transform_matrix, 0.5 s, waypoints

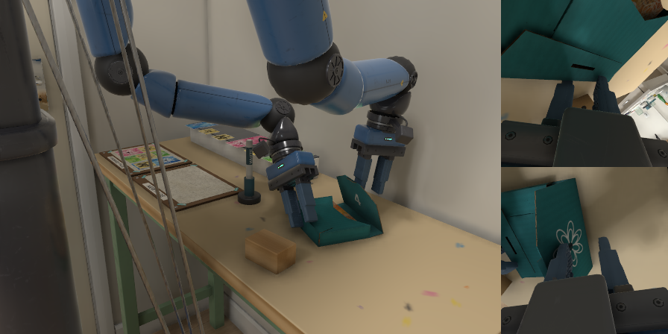R 506 -87 72, -14 5 -99, 94 -30 -15, 35. L 352 -60 33, -20 -63 -76, 20 -78 59, 27. Base. Camera -168 -605 410, 55 76 -34, 81 -59 0
right matrix: 0.302 0.943 -0.138 0.506 0.953 -0.299 0.047 -0.087 0.003 -0.145 -0.989 0.072; gripper: 0.035
left matrix: 0.959 0.204 -0.197 0.352 0.037 -0.779 -0.625 -0.060 -0.281 0.592 -0.755 0.033; gripper: 0.027
base: 0.000 0.000 0.000

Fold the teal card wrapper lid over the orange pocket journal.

right matrix: 0.301 0.954 -0.001 0.534 0.954 -0.301 0.006 -0.095 0.005 -0.002 -1.000 0.022; gripper: 0.050
left matrix: 0.956 0.212 -0.203 0.349 0.046 -0.791 -0.610 -0.060 -0.290 0.574 -0.766 0.027; gripper: 0.026
